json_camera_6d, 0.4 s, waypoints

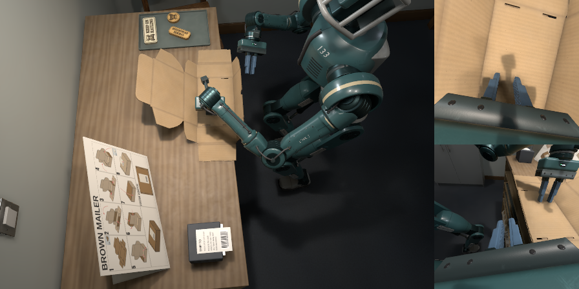R 134 -302 1413, -8 99 7, -95 -6 -30, 12. L -28 -148 1389, -1 6 100, 100 0 1, 30. Base. Camera 2083, 0 -41 -91
{"right": {"position": [0.134, -0.302, 1.413], "rotation": [0.298, 0.093, -0.950, -0.951, -0.059, -0.304], "gripper": 0.012}, "left": {"position": [-0.028, -0.148, 1.389], "rotation": [-0.004, -0.998, 0.060, 1.000, -0.003, 0.010], "gripper": 0.030}, "base": [0.000, 0.000, 0.000]}

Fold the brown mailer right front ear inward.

{"right": {"position": [0.125, -0.336, 1.443], "rotation": [0.063, 0.056, -0.996, -0.998, -0.027, -0.065], "gripper": 0.016}, "left": {"position": [-0.025, -0.144, 1.402], "rotation": [-0.001, -0.998, 0.068, 1.000, -0.001, 0.004], "gripper": 0.031}, "base": [0.000, 0.000, 0.000]}
